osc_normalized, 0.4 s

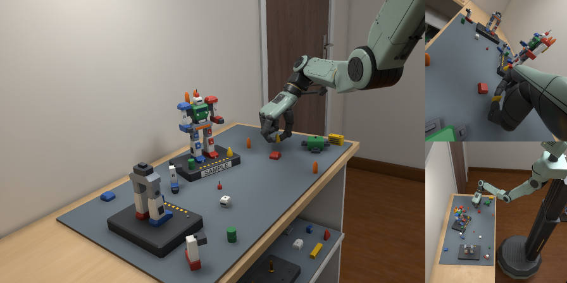R 564 -226 43, 3 5 -100, 46 88 6, 5, tips 22 37 129, 25 70 131, 8 53 77, -13 50 70. Base. Camera 34 723 476, 60 -71 -36, -78 -62 -8

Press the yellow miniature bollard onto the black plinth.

[0.033, 0.532, 0.149, -0.004, -0.009, -0.150, 1.00, 0.000, 0.000, 0.000, 0.000, 0.000, 0.000, 0.000, 0.000, 0.000, 0.000, 0.012, -0.004, 0.000, 0.000, 0.000]
